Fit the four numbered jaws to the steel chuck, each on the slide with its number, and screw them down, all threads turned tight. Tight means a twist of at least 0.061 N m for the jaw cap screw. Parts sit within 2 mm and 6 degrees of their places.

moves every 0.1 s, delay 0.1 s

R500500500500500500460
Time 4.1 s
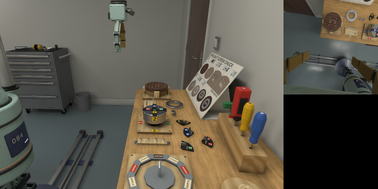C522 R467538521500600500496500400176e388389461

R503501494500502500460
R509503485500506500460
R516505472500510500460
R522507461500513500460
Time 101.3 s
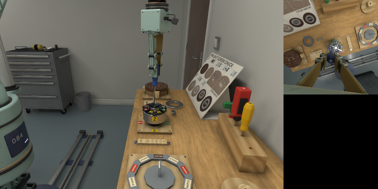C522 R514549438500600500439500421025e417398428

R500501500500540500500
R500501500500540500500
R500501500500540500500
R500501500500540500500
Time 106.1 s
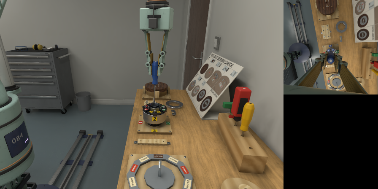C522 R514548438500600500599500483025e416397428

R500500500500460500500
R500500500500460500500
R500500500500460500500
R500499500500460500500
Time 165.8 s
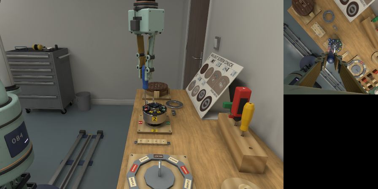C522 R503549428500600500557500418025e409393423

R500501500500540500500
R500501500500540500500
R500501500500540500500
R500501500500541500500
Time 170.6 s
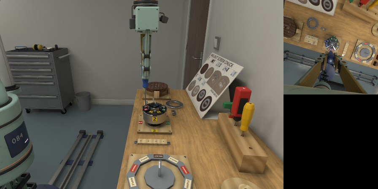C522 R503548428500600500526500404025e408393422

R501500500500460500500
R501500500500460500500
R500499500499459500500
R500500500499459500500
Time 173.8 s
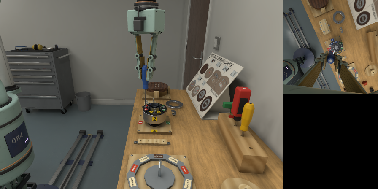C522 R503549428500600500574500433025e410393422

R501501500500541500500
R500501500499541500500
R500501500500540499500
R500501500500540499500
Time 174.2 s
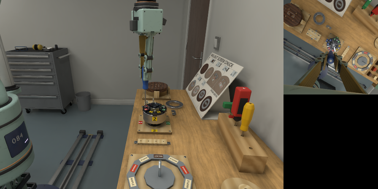C522 R503549428500600500522500402025e409393423

R500501499500541500500
R501501500500541500500
R500501500499540499500
R499501500499540499500
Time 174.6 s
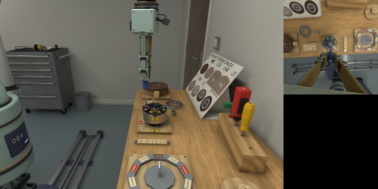C522 R503549428500600500468500405025e410393422

R500501500500541500500
R500501499500541500500
R500501500500540500500
R500501500500540500500
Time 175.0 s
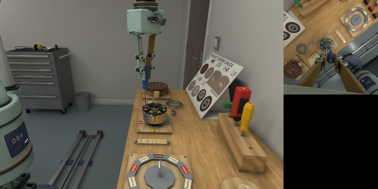C522 R503549428500600500419500441025e409393423

R500501500500541500500
R500501500500541500500
R500501500500540500500
R500501500500540500500
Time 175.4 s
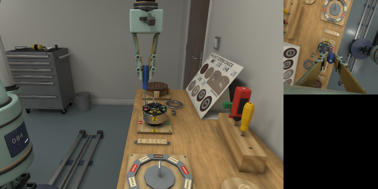C522 R503550428500600500400500499025e409393423

R500501500500541500500
R500501500500541500500
R500501500500540500500
R500501500500540500500
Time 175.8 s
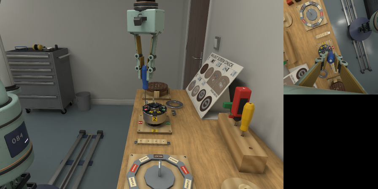C522 R503550428500600500422500563025e409393423

R500501500500539500500
R500501500500535500500
R500501500500529500500
R500501500500521500500
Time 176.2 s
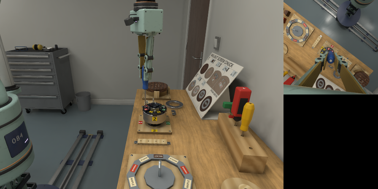C522 R503550428500600500465500594025e409393423

R500501500500514500500
hold
R500501500500502500500
hold
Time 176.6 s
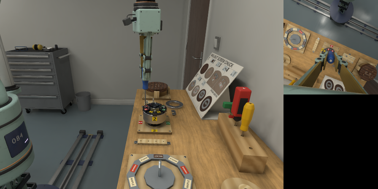C522 R503550428500600500477500597025e409393423

hold
R500497500500482500500
R500494500500465500500
R500494500500459500500
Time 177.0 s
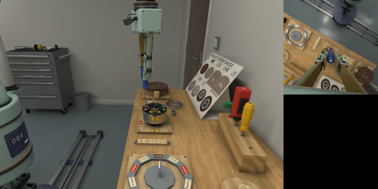C522 R503548428500600500454500589025e409393423

R500498500500460500500
R500500500500460500500
R500500500500460500500
R500500500500460500500
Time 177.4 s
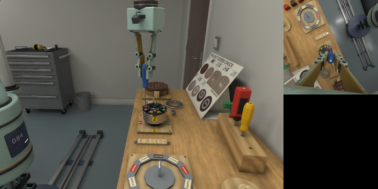C522 R503548428500600500411500546025e408393423

R500500500500460500500
R500500500500460500500
R500500499500460500500
R500500499500460500500
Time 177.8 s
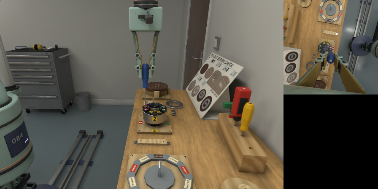C522 R503548428500600500401500486025e409393423

R500500500500460500500
R500499500499459500500
R500499500499459500500
R500500500500460500500
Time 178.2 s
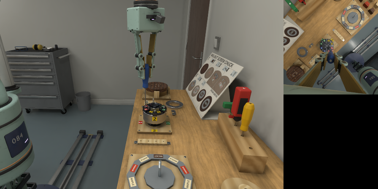C522 R503548428500600500428500431025e408393423

R500500500500460500500
R501500500500459500500
R500500500500459500500
R500500500500460500500
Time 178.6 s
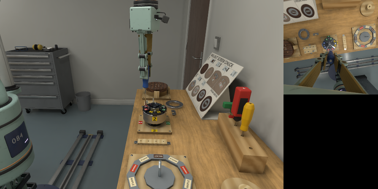C522 R503548428500600500481500402025e409393423

R500500500500460500500
R500499500500460500500
R500500500500460500500
R500500500500460500500
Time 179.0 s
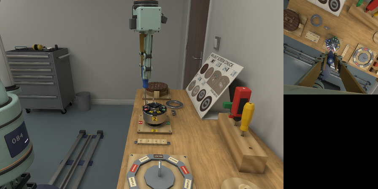C522 R503548428500600500534500406025e408393423

R500500500500460500500
R500500500500459500500
R500499500500459500500
R501500501500460500500
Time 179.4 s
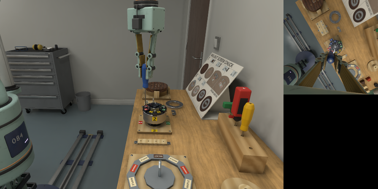C522 R503548428500600500582500443025e409393423

R500500501500460500500
R500500500500460500500
R500499500500460500500
R500500500500460500500
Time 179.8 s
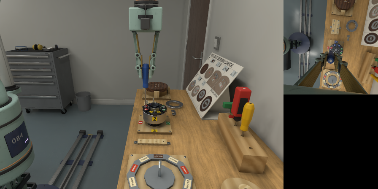C522 R503548428500600500600500508025e409393423

R500500500500459500500
R500500500500459500500
R500500500500460500500
R500501500500460500500
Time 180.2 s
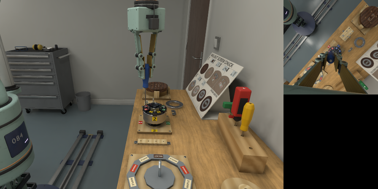C522 R503548428500600500577500564025e409393423

R499501500500462499500
R500503500500477499500
R500504500500492500500
hold
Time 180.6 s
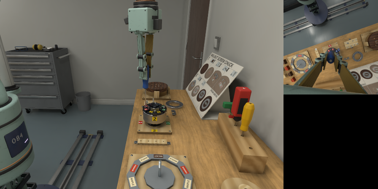C522 R503549428500600500549500587025e409393423

hold
R499503500
hold
hold
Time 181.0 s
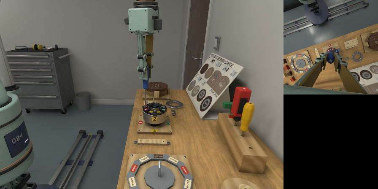C522 R503549428500600500548500588025e409393423

R499501500
R499498500
hold
hold
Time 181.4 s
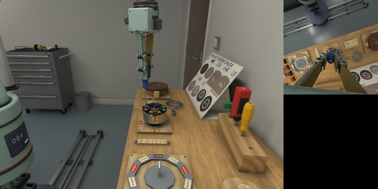C522 R503548428500600500549500587025e409393423

R500501500
R500502500
R500503500
R500503500
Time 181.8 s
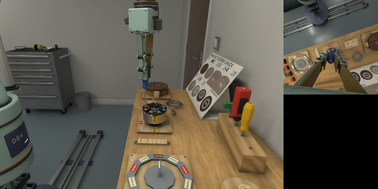C522 R503549428500600500549500587025e409393423

hold
R500500500500499500500
hold
hold
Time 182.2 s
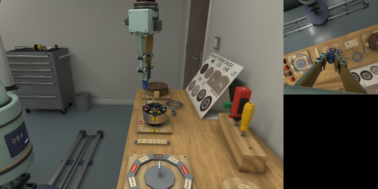C522 R503550428500600500548500588025e409393423

R500500500500518500500
R500501500500535500500
R500501500500540500500
R500501500500540500500
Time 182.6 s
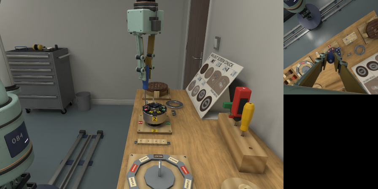C522 R503550428500600500579500561025e409393423

R500501500500540500500
R500501500500540500500
R500501500500541500500
R501501500500541500500
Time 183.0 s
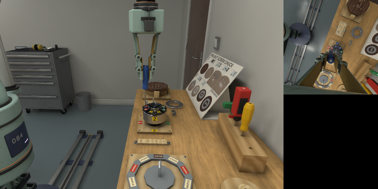C522 R503550428500600500599500512025e409393423

R501501500500540500500
R500501500500540500500
R500501500500540499500
R500501500500541499500
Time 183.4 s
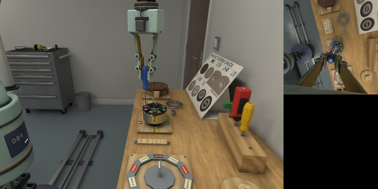C522 R503550428500600500584500446025e409393423

R501501500500541500500
R501501499500540500500
R500501499500540499500
R500501499500541499500
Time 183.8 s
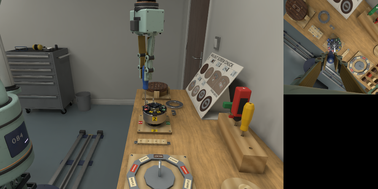C522 R503550428500600500537500407025e410393423

R500501500500540500500
R501501500500540500500
R500501500500541500500
R500501500500541500500
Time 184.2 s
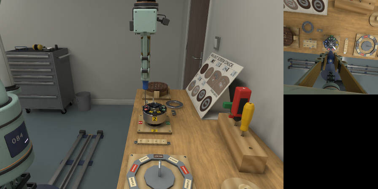C522 R503550428500600500484500401025e410393423

R500501500500540500500
R500501500499540500500
R500501500499540500500
R500501500500540500500
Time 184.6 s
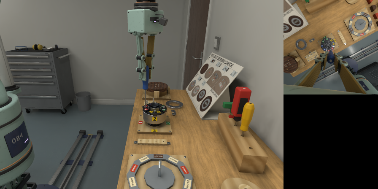C522 R503550428500600500430500429025e410393423

R500501499500541499500
R500501499500541500500
R500501500500540500500
R500501500499540500500
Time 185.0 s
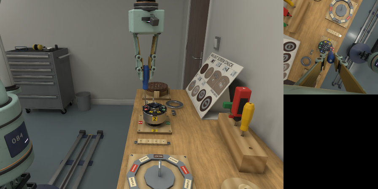C522 R503550428500600501400500491025e410393422

R500501500499540500500
R500501500500541500500
R500501500500541500500
R499501500500540500500
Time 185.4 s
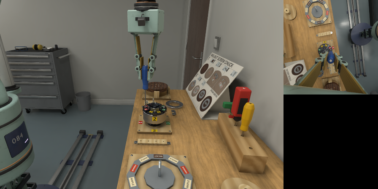C522 R503550428500600500414500550025e409393423

R501501500500540500500
R500501500500540500500
R500501500500535500500
R500501500500529500500
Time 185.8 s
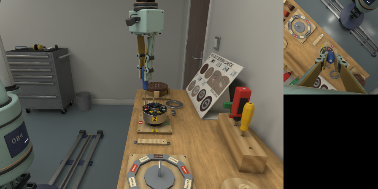C522 R503550428500600500455500589025e410393423

R500501500500521500500
R500501500500513500500
R500501500500506500500
R500501500500502500500
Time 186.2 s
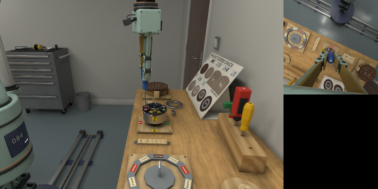C522 R503550428500600500477500597025e410393423

hold
hold
R500497500499482500500
R500494500499465500500
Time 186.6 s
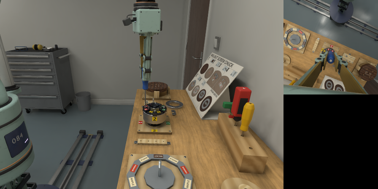C522 R503550428500600500467500595025e409393423

R500494500500460500500
R500498500500460500500
R500500500500460500500
R500500500500460500500
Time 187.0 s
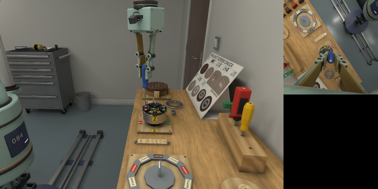C522 R503548428500600500419500559025e408393423

R500500500500460500500
R500500500500460500500
R500500500500460500500
R501500499500460500500
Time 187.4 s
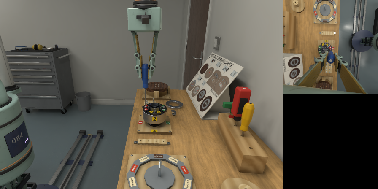C522 R503548428501600500400500509025e408393423

R501500500500460500500
R500499500500460500500
R500499500499460500500
R500500500499459500500
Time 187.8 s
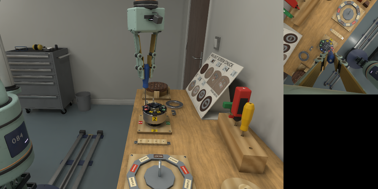C522 R503548428500600500413500450025e409393422

R500500500500459500500
R500500500500460500500
R500500500500460500500
R500500500500460500500
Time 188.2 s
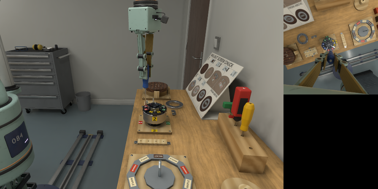C522 R503548428500600500459500409025e408393423

R500500500500460500500
R500499500500460500500
R500500500499460500500
R500500500499459500500
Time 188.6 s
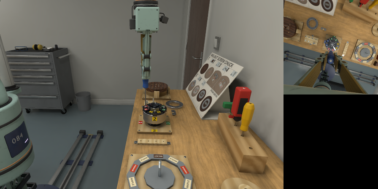C522 R503548428500600500526500403025e409393423

R500500500500459500500
R500500500500460500500
R500500500500460500500
R500500501500460500500
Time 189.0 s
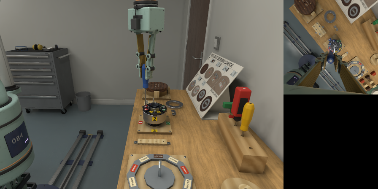C522 R503548428500600500577500436025e409393423

R500499500500460500500
R500499500500460500500
R500500500500459500500
R500500500500459500500
